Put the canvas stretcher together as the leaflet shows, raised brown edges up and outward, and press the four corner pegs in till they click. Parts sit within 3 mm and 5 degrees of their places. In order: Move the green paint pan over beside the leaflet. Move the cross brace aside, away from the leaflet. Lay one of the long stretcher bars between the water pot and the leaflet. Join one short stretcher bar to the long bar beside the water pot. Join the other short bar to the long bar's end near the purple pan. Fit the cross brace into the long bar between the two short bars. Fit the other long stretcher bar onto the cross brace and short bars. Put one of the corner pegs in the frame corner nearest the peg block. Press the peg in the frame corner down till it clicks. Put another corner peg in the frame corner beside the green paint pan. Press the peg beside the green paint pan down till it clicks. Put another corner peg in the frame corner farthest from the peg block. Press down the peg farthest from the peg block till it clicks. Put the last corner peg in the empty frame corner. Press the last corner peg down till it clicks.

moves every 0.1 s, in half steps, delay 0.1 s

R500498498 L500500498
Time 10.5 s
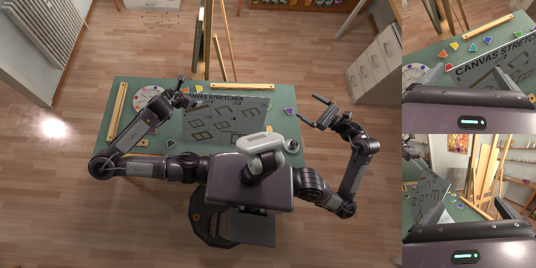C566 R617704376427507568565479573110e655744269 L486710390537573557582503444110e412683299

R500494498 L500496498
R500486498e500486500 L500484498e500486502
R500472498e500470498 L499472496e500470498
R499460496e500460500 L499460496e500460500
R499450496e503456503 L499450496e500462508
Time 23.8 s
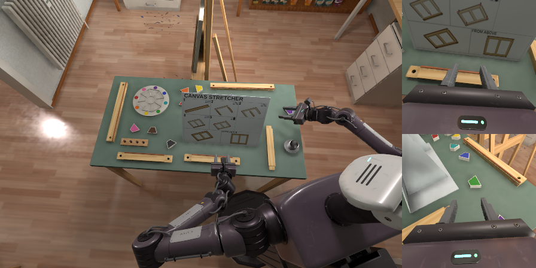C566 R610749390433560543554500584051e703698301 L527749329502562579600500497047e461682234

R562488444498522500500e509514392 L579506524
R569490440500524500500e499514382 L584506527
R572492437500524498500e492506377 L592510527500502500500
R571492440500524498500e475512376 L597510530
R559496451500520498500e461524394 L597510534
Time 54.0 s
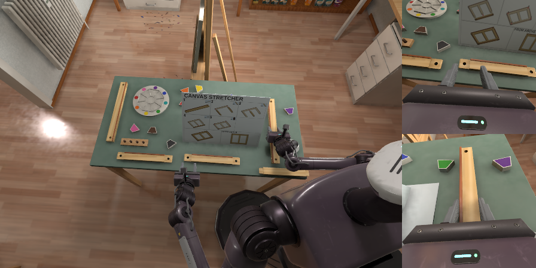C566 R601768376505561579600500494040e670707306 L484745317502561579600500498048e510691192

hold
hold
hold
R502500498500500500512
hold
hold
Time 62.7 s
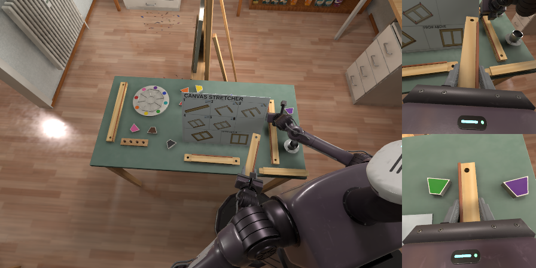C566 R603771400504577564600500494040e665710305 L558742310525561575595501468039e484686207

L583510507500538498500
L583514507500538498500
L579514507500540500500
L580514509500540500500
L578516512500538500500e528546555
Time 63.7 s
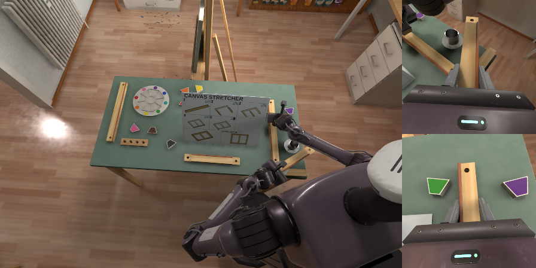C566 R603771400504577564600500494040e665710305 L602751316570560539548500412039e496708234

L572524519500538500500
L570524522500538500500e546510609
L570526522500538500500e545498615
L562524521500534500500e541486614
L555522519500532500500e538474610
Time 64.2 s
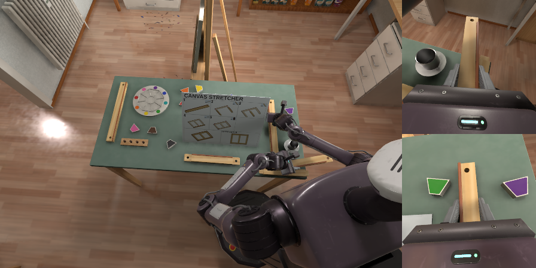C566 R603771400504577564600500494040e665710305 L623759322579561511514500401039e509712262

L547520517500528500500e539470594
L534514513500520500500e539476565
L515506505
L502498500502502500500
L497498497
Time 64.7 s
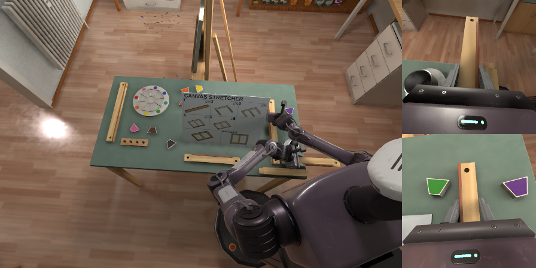C566 R603771400504577564600500494040e665709305 L632763326579561496495500400039e519706283

hold
L500502498500500498500
L502514500e504494511
L504528501499500496500e507490521
L503532503e507488523
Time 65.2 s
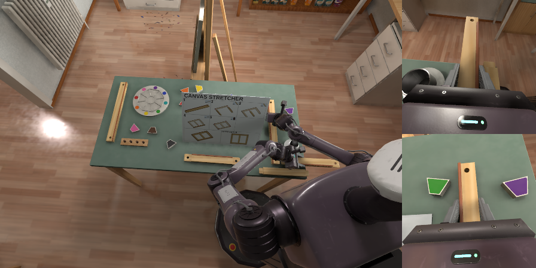C566 R603771400504577564600500494040e665709305 L632765326580560496495500400039e519706283

L500526500e504488520
L492514500e495490515
L484504499e488490511
L475500499e480488510
L471500498e474484512
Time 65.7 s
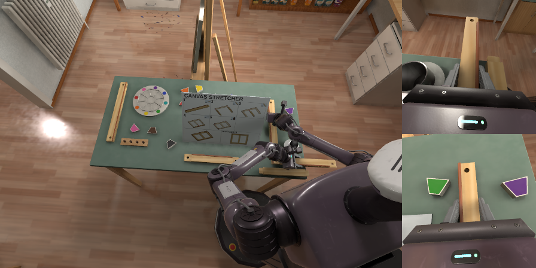C566 R603771400504577564600500494040e665709305 L631770327580560496495500400039e518703288

L465498499e470482513
L462498504
L468498503
L478498501
R499498496500500500500 L487498499
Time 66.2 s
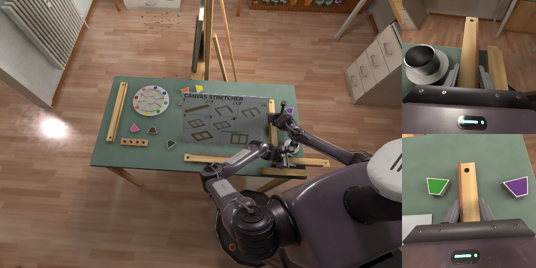C566 R603771400504577564600500494040e665709305 L622770327580560496495500400039e511699289

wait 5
L497498497
hold
hold
L497500497500502500500
hold
L496498499
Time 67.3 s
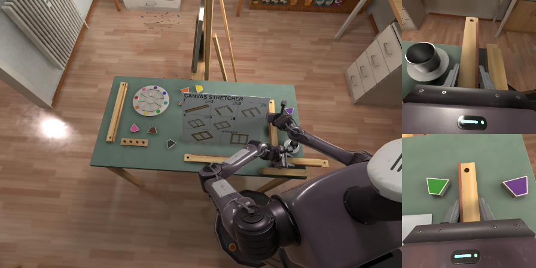C566 R603771400504577564600500494040e665709305 L621770327580560495494500400039e510699289

hold
L498498498
hold
hold
L498498498502502498500
hold
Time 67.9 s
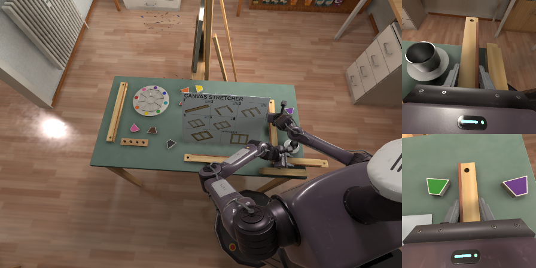C566 R603771400504577564600500493040e665709305 L621770327580559495494500400039e509699289

hold
L498500498500500500500
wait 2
R498498498500498500512 L499500496500502500513
hold
L500498498
hold
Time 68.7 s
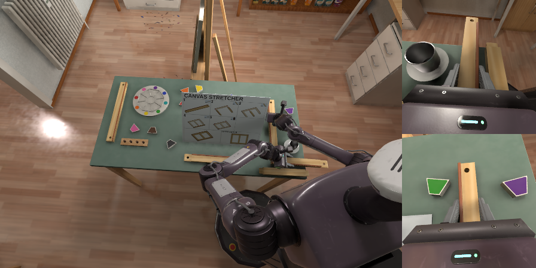C566 R603771400504577564600500493040e665709305 L621770327580560494493500400039e510699290

hold
L499498496
R499494496 L499494496
R499472496 L497472497
R502450491 L489448498500496500500
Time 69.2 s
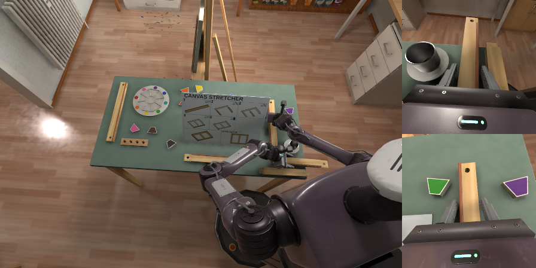C566 R603770400504577564600500494052e665709305 L621770327580560494492500400052e510699290

R509442465 L462440496500486500500
R514448433500498500500e550486477 L433444492502476500500
R507462409502490500500e560478475 L410458489502468500500
R496474396504484499500e562466485 L397472487500464500500
R481484394504478499500 L393480488500462500500
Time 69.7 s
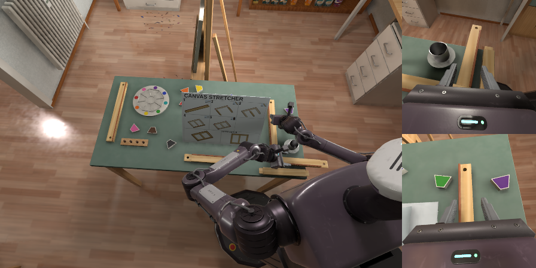C566 R605758388501576565600500498052e677705301 L607756326580560508509501400052e492696279

R468490397504472499500 L392482491500462500500
R455492403504468501500 L392484491500462498500
R446494409504464501500 L392484491500462500500
R439496415506462501500 L391486489500462500500
R436496422507464503500e490512494 L391486489500464500500
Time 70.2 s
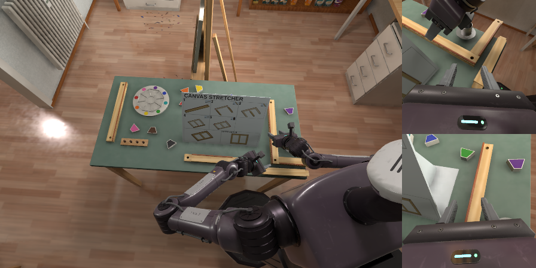C566 R595755360483574565597500525052e686697304 L577751324571560536544501410052e472686253

R433496428505464503500 L391486489500464500500
R434498430505462503500 L391488489500462500500
R433498435505462503500 L391490489500462500500
R433500437505462503500 L391490489500462500500
R432500439505462503500 L389490489500462500500
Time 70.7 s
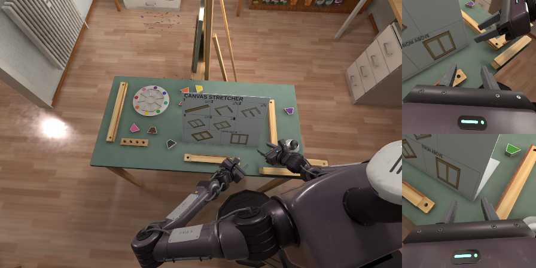C566 R576754341459570559582500557052e683700303 L547748321554560558573500432052e463668233

R432500441503464505500 L389490489500462502500
R431500445503464505500 L391492487500462502500
R431502447503462505500 L391492487500462500500
R430504450503462505500 L391494487500462500500
R429504456501462506500 L390494485500462500500
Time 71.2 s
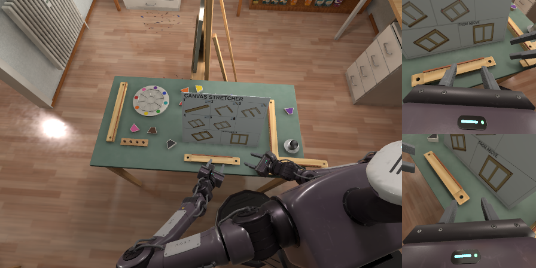C566 R557754325438565543557499582052e678703305 L515745318530561573593500462052e461651224

R426504463501462506500 L392494484500464500500
R424506471501462506500 L401496487498466502500
R419510487501464506500 L420498489498472502500
R417512506501464504500 L443498490500480500500
R425516532501470504500 L470498494500488500500
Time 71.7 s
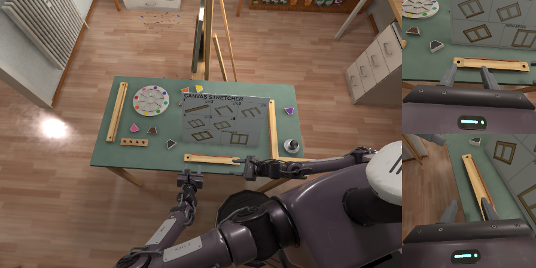C566 R535757317423561520524499597052e666707312 L487744315505562579600500494052e462641221

R436516557499478504500e434502535
R455514559498488502500
R476508548
R491504526
hold
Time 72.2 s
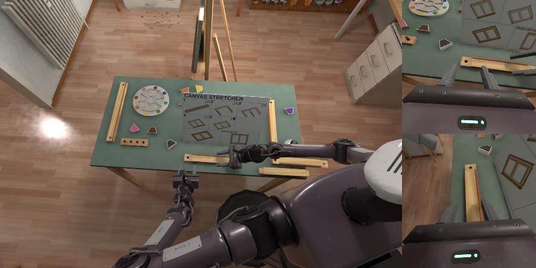C566 R519761329420559506507500600052e651707320 L483745314501562579600500499052e462640220

hold
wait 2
R502498500
hold
L504498501
hold
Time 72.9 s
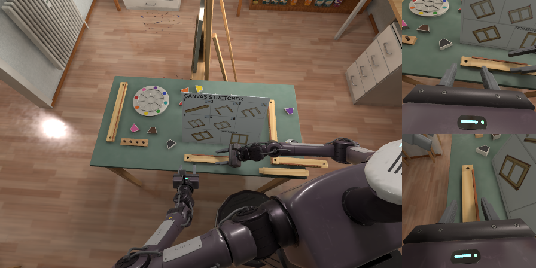C566 R519761330420559506507500600052e650707320 L483745314501562579600500499052e462640220

hold
hold
R498520498
R494540499
R494540499
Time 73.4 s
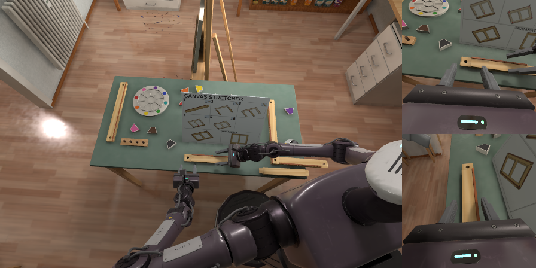C566 R518764330420559506507500600052e649707320 L483744314501562579600500499052e462640221

R498532500
R502518500
hold
hold
R502498500500500500460
R502498500500498500460
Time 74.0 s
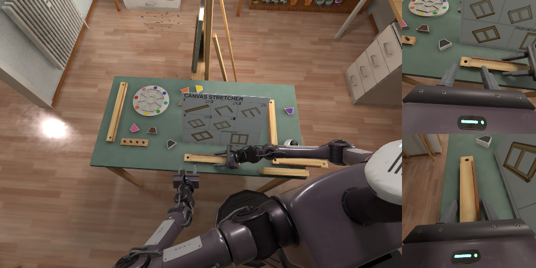C566 R517770330420559506507500600052e647708319 L483744314501562579600500499052e462640221

R502498500500500500460
hold
R502498498500500500460
R502498498500500500490
R502498500500500500490
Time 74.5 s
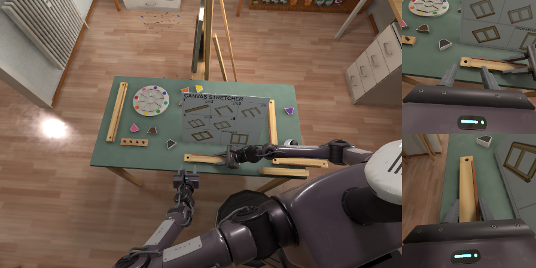C566 R517770330420560506507500600040e646708319 L483744314501562579600500499052e462640221

R502498500500500500490
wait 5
R504474499
R504446499
R502420498
R502402498e514488515
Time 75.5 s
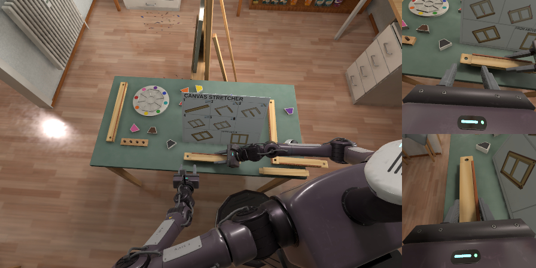C566 R517763330420560506507500600040e648707320 L483745314501562579600500499052e462640221

R504394501e510486516
R504392501
R507392505
R512394508 L504498501
R517394513500500502500 L514496517500502500500
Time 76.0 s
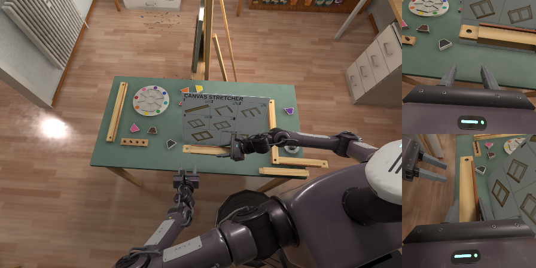C566 R518733331420560506507500600040e651703326 L483745314501562579600500499052e462640221

R522396516 L526492537500504500500
R529400522500502500500e494476530 L537490558498506500500
R535402529 L544490570498508500500
R542408536500502500500 L548492580498510500500
R550414540500504500500 L550496581498510500500
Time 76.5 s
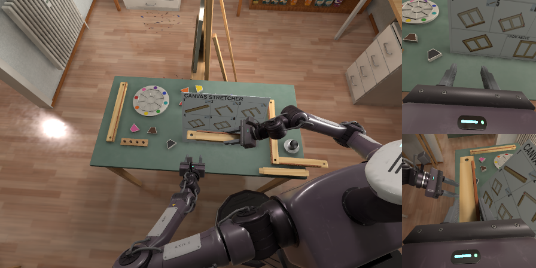C566 R526706337420559507509500600040e651696334 L492743329505562578600500493052e461648223

R557422547500504500500 L552498581498510500500
R565432554500504500500 L550500579498508500500e504566554
R570444561498504500500 L547502578498508500500e507562560
R575454564498506500500 L544504572498508500500e511556559
R577464565500506500500 L536506556500506500500e511544551
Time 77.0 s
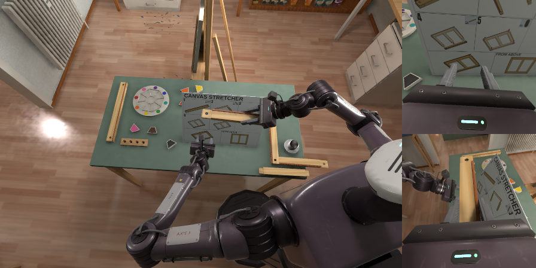C566 R542687352420560510513500599040e660684341 L505744351512564576599500485052e462666236

R580472567500506500500 L526504537500504500500
R580482569500506502500 L514502517
R580490569500506500500 L505498503500502500500
R580498569500506500500e549486473
R580504569500506500500e545488472
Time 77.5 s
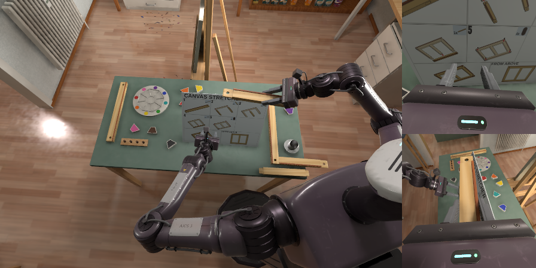C566 R564682372421560515519500598040e677677337 L509745359514564575598500482052e464672244

R580514569502506500500
R580522569502506500500
R578532567500506500500
R573542562500506500500
R568554557500506500500
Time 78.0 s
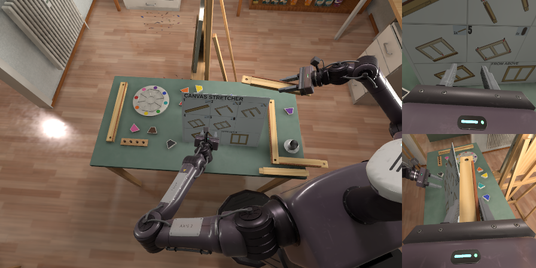C566 R586689391422560519524500597040e689673329 L509745359514564575598500482052e464672244

R563564554500506500500
R555574547
R550582540502504500500
R542590534
R535594527500504500500
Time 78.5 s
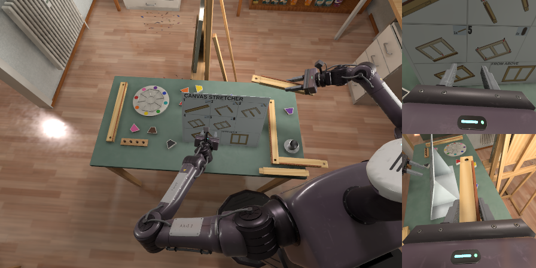C566 R602709405423560522527500596040e693673325 L509745359514564575598500482052e464672244

R527596521e480532500
R522598518
R515602511500502500500
R512600510
R510598506
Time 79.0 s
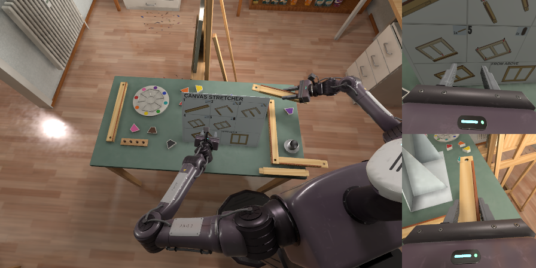C566 R609737411423559523529500596040e688680325 L510745359514564575598500482052e464672244

R507590503
R504574499
R502552498
R500526498
hold
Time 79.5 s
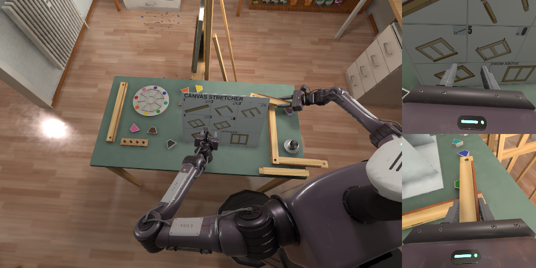C566 R610758411423559523529500596040e681686327 L509745359514564575598500482052e464672244

hold
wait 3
R499498496
L499500496
R499496496
R499496496
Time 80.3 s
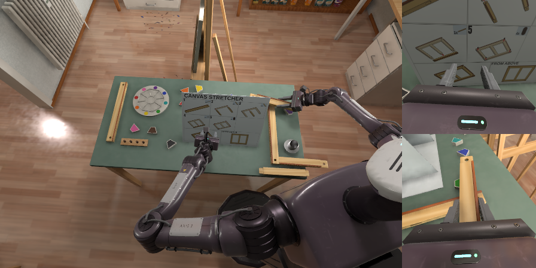C566 R610758411423560523529500596040e680687327 L509745358514564575598500482052e464672244

L500498498
hold
B498498501
B493491504
B486481509
B479472515
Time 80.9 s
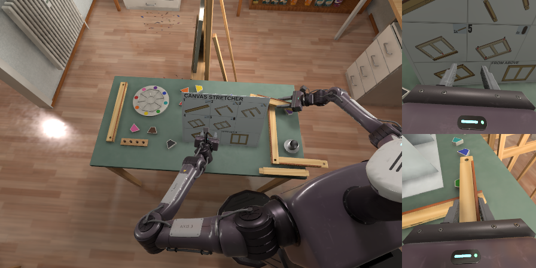C566 R610758411423560523529500596040e682687327 L510745358514564575598499482052e465672242

B473463519
B468457521
B465452523
B464450525
B463449526
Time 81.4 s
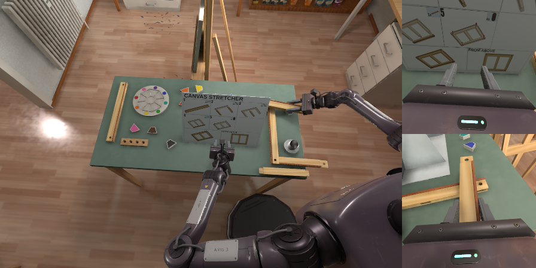C566 R624758404422559518522500598040e701687326 L528745344508564576599500489052e491672226

B464451525
B466454523
B470459520
B475466517
B481474513
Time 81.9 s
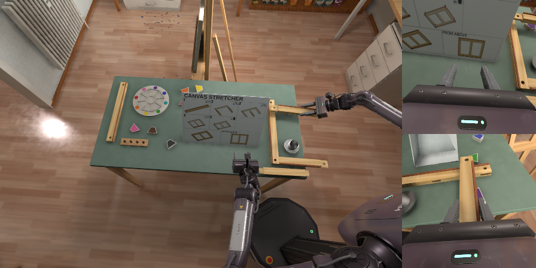C566 R641758398420559510513500599040e724687327 L551745329501564577600500498052e525672208

B488484508
B495493504
B503492502
B511480504
B518466508
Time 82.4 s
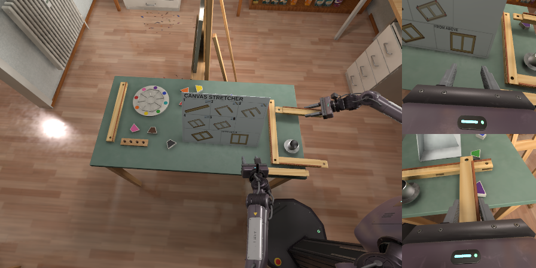C566 R645758397420560508510500600040e731687329 L558745325499564577600500501052e536672204

B521459509
B520460508
B515468506
B508482504
hold
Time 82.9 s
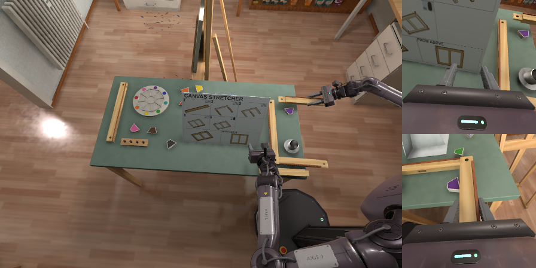C566 R654759417420559505507501600040e740687349 L568745343497565576600500504052e548672219

hold
hold
hold
hold
hold
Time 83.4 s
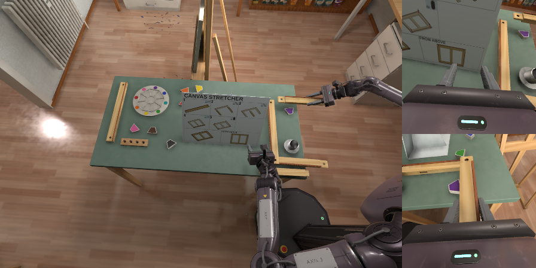C566 R652758415420560506507500600040e741687350 L566745341497564577600500504052e549672219

hold
hold
hold
R499500496 L503498495
R495518497 L525492491
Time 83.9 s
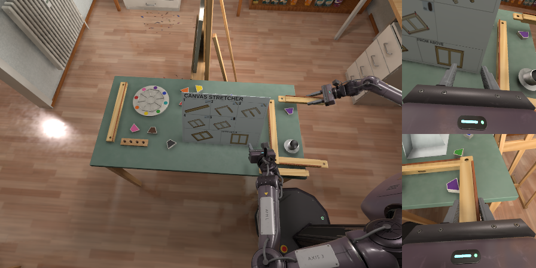C566 R653758416420559505507500600040e741687350 L567745342497564577600500504052e549672220

R489532496 L552488487
R493524495 L578490502502502500500
L593496525502504500500
L593506552502504502500
L583514570504506501500
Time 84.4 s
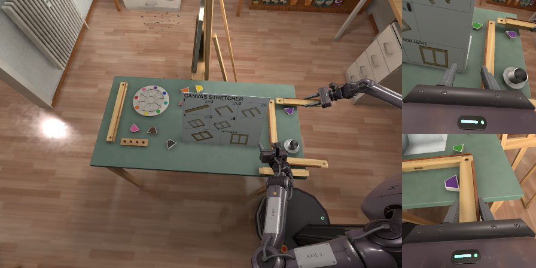C566 R651763416420560505507500600040e738688351 L583743343498564577600499503052e550677222

L571520583504506499500
L564522587504504499500
L558524590504506499500
L550526591504506501500
L541528596504504501500
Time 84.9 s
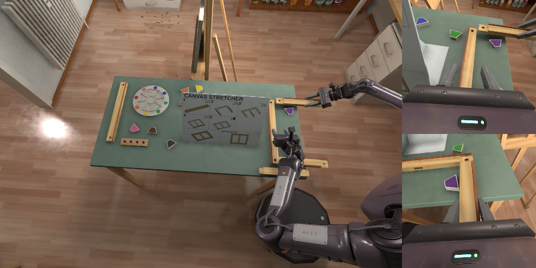C566 R651763416420560505507500600040e738688351 L602749366502561579600500498052e560693245

L527530597504504499500
L504534595502504500500
L482534588502504500500
L466526562
L462518535
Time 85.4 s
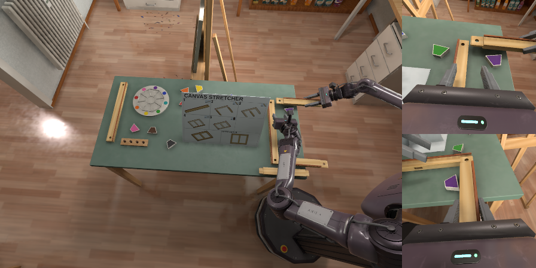C566 R651763416420559505507500600040e738688351 L608758394505559581600500494052e574697268

L472508514
hold
hold
hold
L499522504
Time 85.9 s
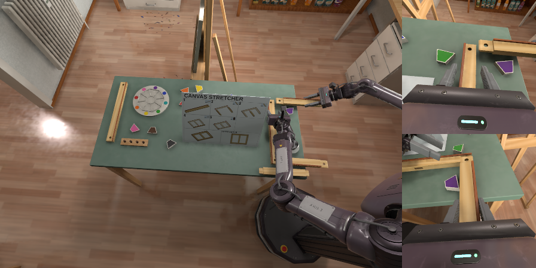C566 R651763416420559505507500600040e738688351 L603761399505559581600500493052e576696273

L500542510
L502542508
L500530502
L499516496
hold
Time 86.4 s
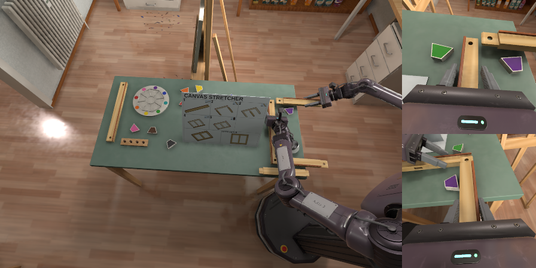C566 R651763416420559505507500600040e738688351 L603770401505559581600500493052e582697277

hold
L500496498500500500460
L500498498500500500460
L500498498500500500460
hold
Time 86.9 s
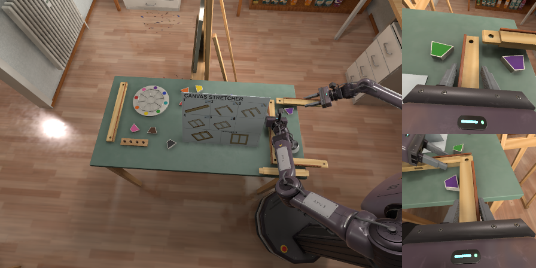C566 R651763416420559505507500600040e738688351 L603770401505559581600500494052e582697277

L502496498500502500460
hold
hold
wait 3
L499496496
hold
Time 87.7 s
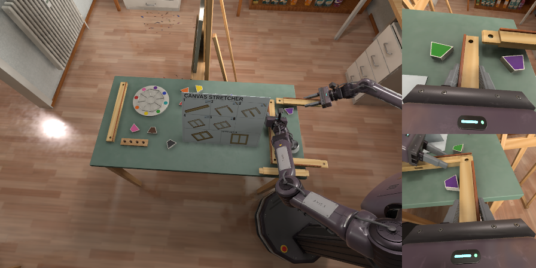C566 R651763416420559505507500600040e738688351 L603770401506559581600500493040e582697277

hold
R499512496
R500526498e478500511
R498528498e478498511
R498522498e477498509 L499496496
R493512497e479498507
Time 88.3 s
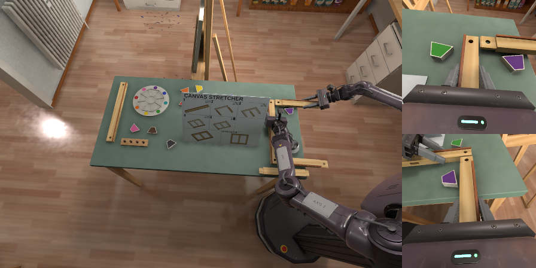C566 R651769416420559505507500600040e735689352 L603770401506559581600500493040e582697277

R487502497e483498508
R481498496e481500508
R473496498e475500505
R467496497
R464498495
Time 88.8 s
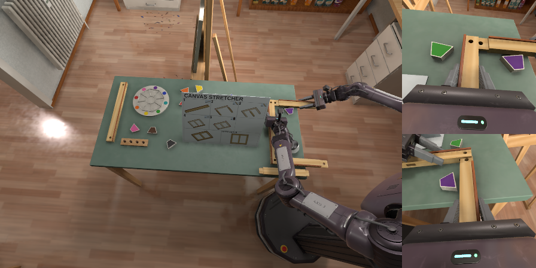C566 R646770417420559505507500600040e732689353 L603770401506559581600500493040e582697277

R470498494
R480498494
R489496494
hold
hold
